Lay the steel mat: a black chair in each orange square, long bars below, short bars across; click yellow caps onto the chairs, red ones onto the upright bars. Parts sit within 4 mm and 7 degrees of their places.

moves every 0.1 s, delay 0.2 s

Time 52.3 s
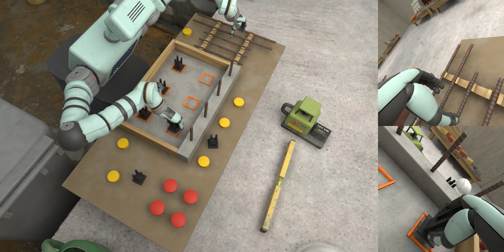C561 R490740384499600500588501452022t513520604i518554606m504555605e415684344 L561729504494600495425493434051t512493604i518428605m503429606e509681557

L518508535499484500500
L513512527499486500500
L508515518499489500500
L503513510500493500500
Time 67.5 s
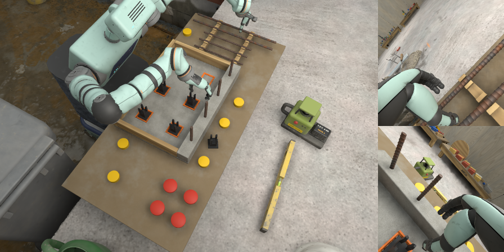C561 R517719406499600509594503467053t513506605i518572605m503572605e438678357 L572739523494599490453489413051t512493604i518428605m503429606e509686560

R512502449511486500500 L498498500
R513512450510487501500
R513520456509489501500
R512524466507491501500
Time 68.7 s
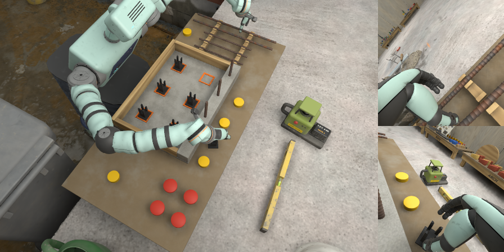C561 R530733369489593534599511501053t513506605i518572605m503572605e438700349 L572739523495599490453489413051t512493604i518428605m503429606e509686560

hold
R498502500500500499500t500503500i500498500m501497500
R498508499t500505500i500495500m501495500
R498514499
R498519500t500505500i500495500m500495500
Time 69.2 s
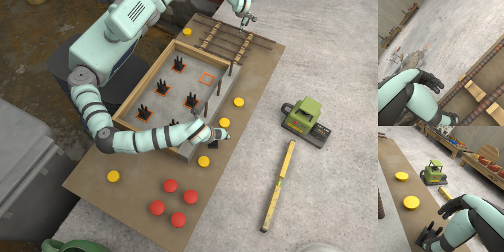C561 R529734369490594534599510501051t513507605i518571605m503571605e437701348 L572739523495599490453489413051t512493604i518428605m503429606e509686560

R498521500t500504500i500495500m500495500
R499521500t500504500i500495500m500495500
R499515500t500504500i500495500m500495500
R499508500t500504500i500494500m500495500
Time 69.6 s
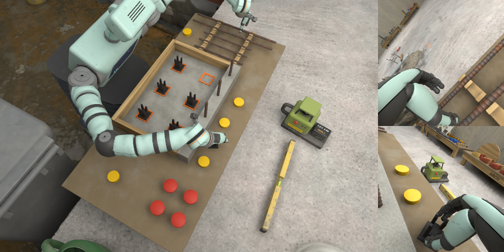C561 R529743369490594534599510501040t513513605i518565605m504565605e437706347 L572739523494599490453489413051t512493604i518428605m503429606e509686560

Rt500504500i500495500m500495500
R498499501t500504500i500494500m500495500
Rt500505500i500494500m500495500
R499498500t500505500i500494500m500495500
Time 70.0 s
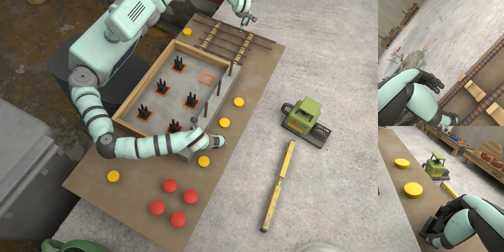C561 R529747369490594534599510501030t513517605i518558605m504559605e437707347 L572739523495599490453489413051t512493604i518428605m503429606e509686560

R499494500t499500500i500499500m500495500
R499489500t500505499i500496499m500499499
R499481501t501513496i500492497m500497498
R500473502t502521494i499488496m500496497
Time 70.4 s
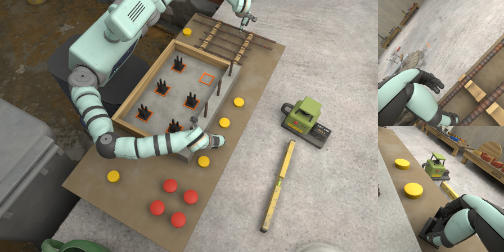C561 R529746369490594534599510501025t513518605i518555606m504555606e437706347 L572739523494599490453489413051t512493604i518428605m503429606e509686560

R502463505500501500500t502520494i499488496m500494498
R503457510500503500500i499487496
R505453516500505500500e511475512
R506452522500505500500e512474515
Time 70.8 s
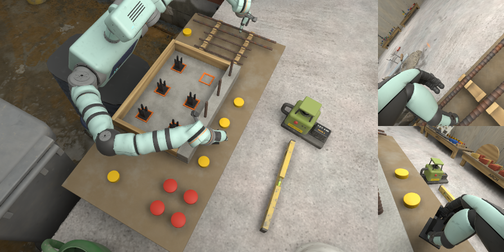C561 R530733371490593534599510500022t513520604i517554605m504556605e439699349 L572739523495599491453489413051t512493604i518428605m503429606e509686560

R505455529500506500500m500493498e512477516
R503459536500506499500e512475517
R499465542500506499500e510477516
R495471545500507500500
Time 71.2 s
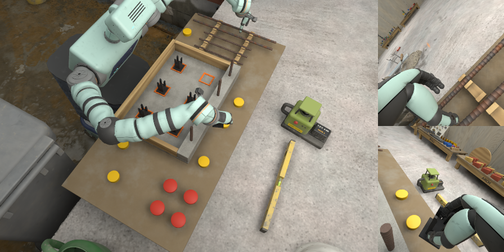C561 R533713382493593535599510491022t513520604i518555606m504555605e442687356 L572739523495599490453489413051t512493604i518428605m503429606e509686560

R491478548500507500500
R489483550500507500500
R487490551501508500500
R487497552501508500500
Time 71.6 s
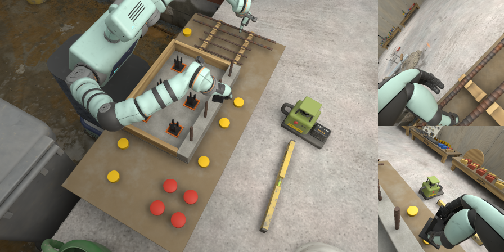C561 R531702403497594535598510481022t513520604i518554606m503555605e444677362 L572739523494599490453489413051t512493604i518428605m503429606e509686560

R488506551500507500500
R490514549500507500500
R493522546501507500500
R495529542501507500500e516496524
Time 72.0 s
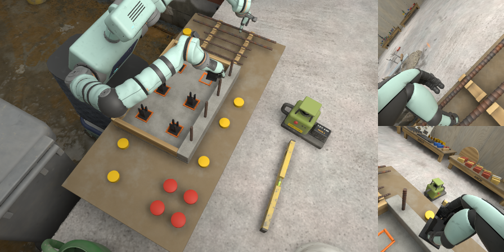C561 R527703426501594535595510469022t513520604i518554606m503555605e447670371 L572739523494599490453489413051t512493604i518428605m503429606e509686560

R496536537500506500500
R497541530500506500500
R498542522501505499500
R499541514501504499500
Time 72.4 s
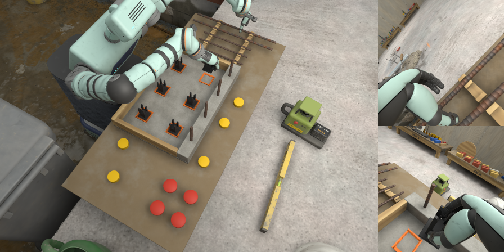C561 R525718444505594534591510460022t513520604i518554606m503555605e454670381 L572739523494599490453489413051t512493604i518428605m503429606e509686560

R499534508500504500500
R499525504
R498517502500501500500
R498512500
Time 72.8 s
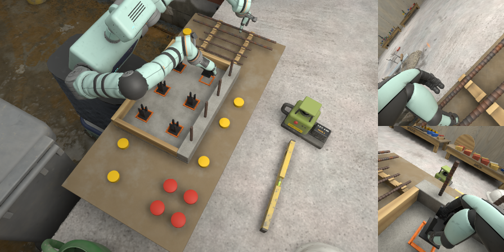C561 R525735449507594534588510454022t513520604i518554606m503555605e460675385 L572739523494599490453489413051t512493604i518428605m503429606e509686560

R499505499500501500500
R499500499
hold
hold
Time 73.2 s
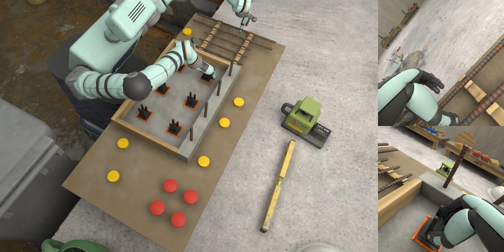C561 R525740450507594534588510453022t513520604i518554606m503555605e461676386 L572739523495599490453489413051t512493604i518428605m503429606e509686560

Rt500518495m500493497
hold
R499498499
hold
hold
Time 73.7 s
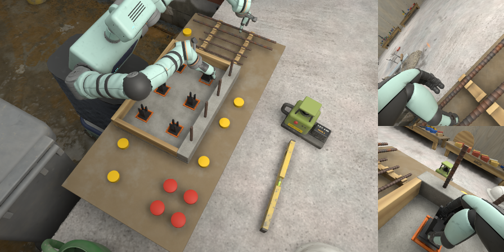C561 R525740450507594534588510453022t512520604i518554605m503555605e461676385 L572739523494599490453489413051t512493604i518428605m503429606e509686560

R498501500500501496500
R498504500500502494500
R498506500500502496500
R499506500
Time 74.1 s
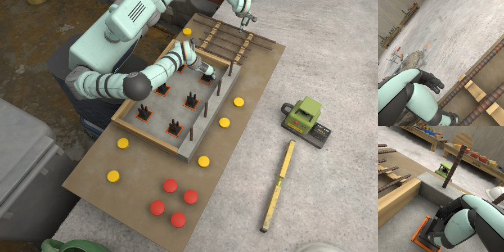C561 R525741450512593534587506452022t512520604i518554605m503555605e461677385 L572739523494599490453489413051t512493604i518428605m503429606e509686560

R499504500
R498502500
R498501500
hold
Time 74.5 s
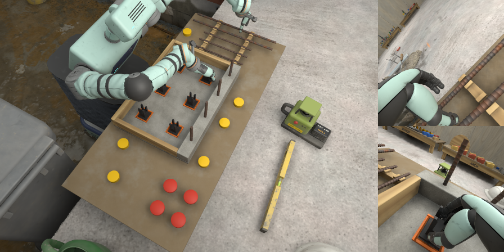C561 R525744450514593534587505451022t512520604i518554605m503555605e462678386 L572739523494599490453489413051t512493604i518428605m503429606e509686560

hold
Rt502519495
hold
Lt504498501i500497500m500499500
Lt525486499i501484497m500490501
Lt543465489i503466489m500472499
Lt544446474i504460482m500454489
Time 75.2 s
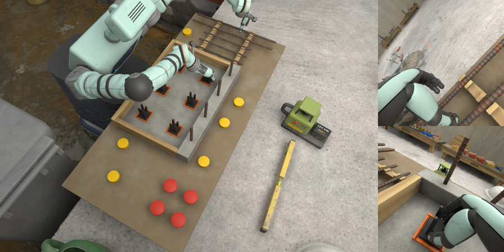C561 R525744450514593534587505451022t512520604i518554605m503555605e462678386 L572739523494599490453489413052t514492605i518427605m503428606e509686560

Lt520437462i503467480m501457484
Lt495447465i502482485m501473485
Lt486468478i501492492m501489491
Lt489487491i500500499m500497497
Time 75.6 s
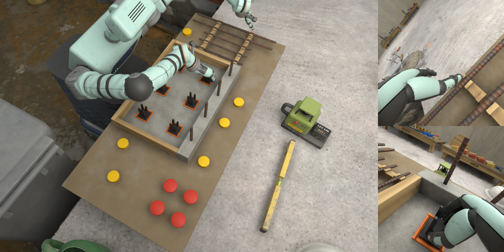C561 R525744450514593534587505451022t512520604i518554605m503555605e462678386 L572739523494599490453489413040t563436578i522385588m503382596e509686560

Lt496498500i499514509m500507504
Lt501502502i498535512m500527511
Lt502504503i498543505m500544507
Lt502504503i498537497m500542499
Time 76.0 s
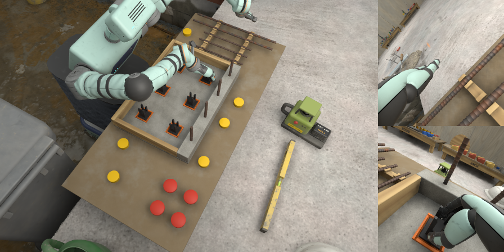C561 R525744450514593534587505451022t512520604i518554605m503555605e462678386 L572739523494599490453489413018t550415564i522389589m504380593e509686560

Lt503503501i499519495
Li500508496m500512495
Lt502501501i500503498m500505497
Lt501501501
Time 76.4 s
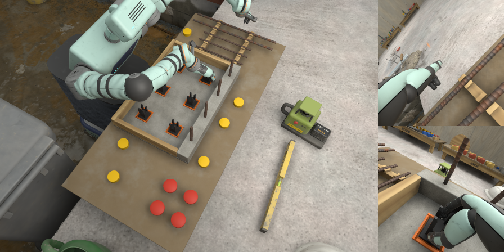C561 R525744450514593534587505451022t512520604i518554605m503555605e462678386 L572739523494599490453489413000t552419566i519430590m504426596e509686560

L499500500
L499504500501500499500
L499510499
L498514499
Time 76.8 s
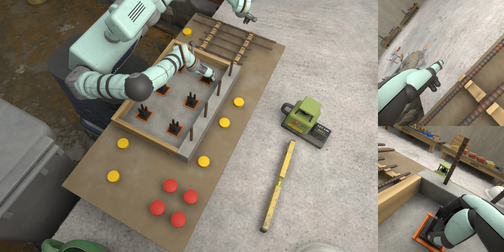C561 R525744450514593534587505451022t512520604i518554605m503555605e462678386 L572740523495599491453489412000t554420567i520433588m504429593e510686560

L498515500
L499514500
L498513498
L496511495
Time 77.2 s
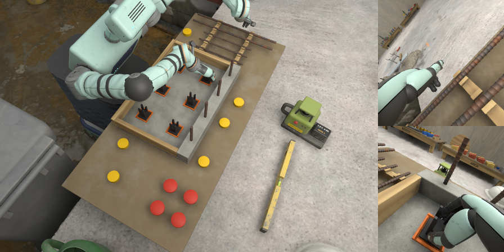C561 R525744450514593534587505451022t512520604i518554605m503555605e462678386 L572747523495600491453490412000t554420567i520433588m504429593e511688559

L494507492
L493502491
L495499493
hold
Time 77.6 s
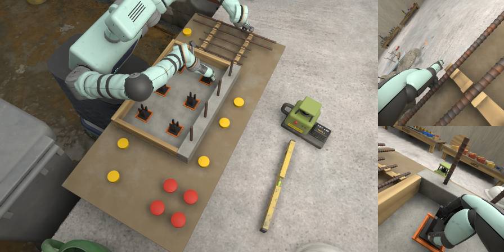C561 R525744450514593534587505451022t512520604i518554605m503555605e462678386 L570752520495600491453490412000t554420567i520433588m504429593e512688558

hold
hold
R499498500t501510498i500493498m500497499 L498497499m500512493
Rt500499500i500499500m500499500
R498497500i500501500m500501500 Lm500512493
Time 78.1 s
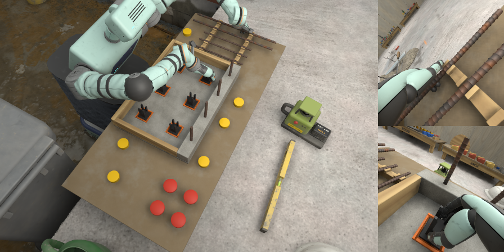C561 R525744450514593534587505451022t512520604i518554605m503555605e462678386 L570752519495599491453490412000t554420567i520432588m504429593e512688558

R498496499t500499500i500502500m500502500 L499497500i500505497m500505497
R499493499t500499500i500503500m500503500 Li500506496m500503498
R499489500t500498500i500503500m500503500 Lt499499500i500507496m500504497
R498481500t500493500i500510500m500509500 Lt497498499i499506496m500504496
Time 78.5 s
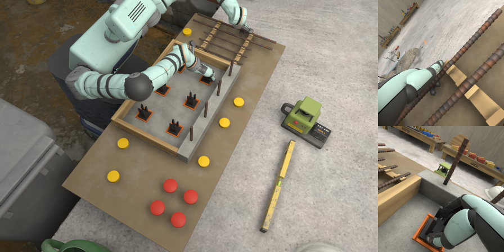C561 R525743450514593534587505451026t512518605i518556606m503557605e461677386 L570752519495599491453490412000t554420567i520434587m504442586e512688558

R498473499t500488500i500514500m500513500 Lt496498499i499507496m500505496
R495468495t500484500i500518500m500517500 Li499507496m500505495
R491468490500499500500i500514500m500514500 Lt497499499i500506496m500505495
R484471480499497500500e480487481 Lt496499499
